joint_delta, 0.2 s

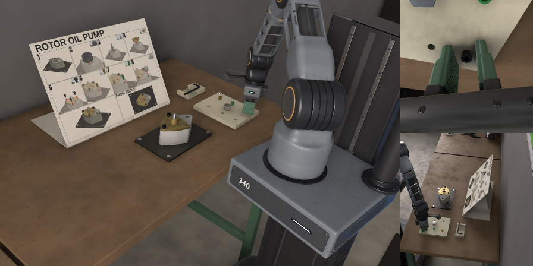R joints 126 48 102 1 30 -72, -209 -371 28, 0 -1 -100, -81 -58 1, 24. Torso joints 591. Base. Camera 832 405 737, -61 -58 -55, -74 66 11

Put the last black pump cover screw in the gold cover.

R501501499500500499476 B500500500
